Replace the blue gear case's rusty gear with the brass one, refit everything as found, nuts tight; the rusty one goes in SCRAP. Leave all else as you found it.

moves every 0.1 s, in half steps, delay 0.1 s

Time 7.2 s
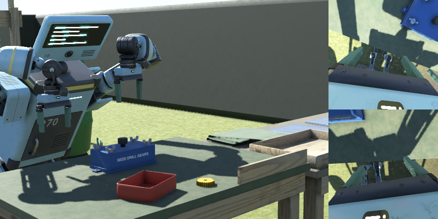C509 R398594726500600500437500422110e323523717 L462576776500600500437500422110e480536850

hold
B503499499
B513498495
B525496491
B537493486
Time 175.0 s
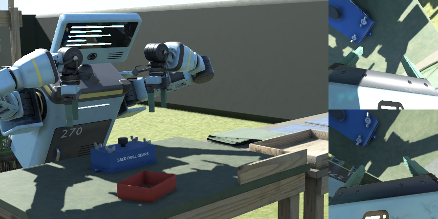C509 R421582692500600500502500400110e358551654 L491582755500600499536501593110e537549814

hold
hold
hold
hold
hold
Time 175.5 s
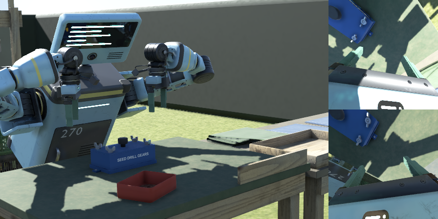C509 R421582692500600500502500400110e358551654 L491582755500600499536501593110e537549814

done
